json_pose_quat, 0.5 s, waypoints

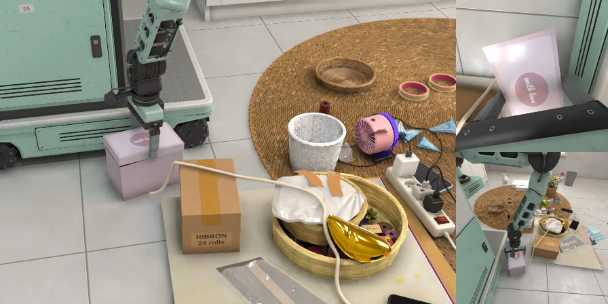R 116 -387 128, -8 1 -100, -28 96 3, 105. Camera 6 -1734 1072, 19 79 -59, 97 -22 2
{"arm": {"position": [0.116, -0.387, 0.128], "rotation": [0.040, 0.143, -0.989, -0.012], "gripper": 0.105}}

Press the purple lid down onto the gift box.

{"arm": {"position": [0.115, -0.387, 0.116], "rotation": [0.009, 0.138, -0.990, 0.002], "gripper": 0.103}}
